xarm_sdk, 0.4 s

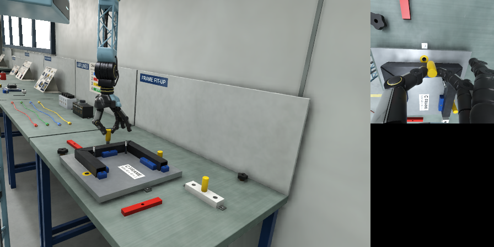R 321 395 135, 6 2 -100, 91 41 6, 17, tips 0 -22 175, 30 95 176, 0 19 177, -30 95 176. Camera 277 -773 481, 34 91 -24, 94 -32 10
arm.set_servo_cartesian([321.2, 395.4, 134.9, 176.6, 0.2, 114.5])
arm.set_gripper_position(97)
arm.move_thumb(0.0, -22.0, 174.6)
arm.move_index(30.3, 94.9, 176.1)
arm.move_middle(0.0, 18.7, 176.5)
arm.move_ring(-30.3, 94.8, 175.9)

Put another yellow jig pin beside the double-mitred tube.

arm.set_servo_cartesian([301.8, 382.3, 117.2, 176.6, 0.2, 114.4])
arm.set_gripper_position(16)
arm.move_thumb(0.0, -0.8, 165.7)
arm.move_index(30.3, 94.6, 176.3)
arm.move_middle(0.0, -11.8, 162.0)
arm.move_ring(-30.3, 95.7, 175.7)
